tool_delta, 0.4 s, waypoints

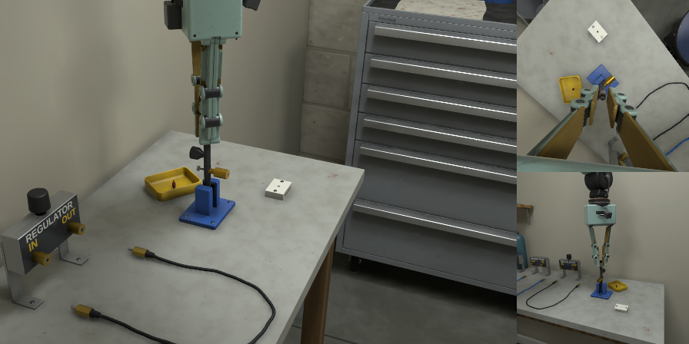R -71 437 939, 0 100 0, 31 0 -95, 19. Camera 606, 1 48 88, 100 -3 0

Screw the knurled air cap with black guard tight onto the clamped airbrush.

R500500500500500424500
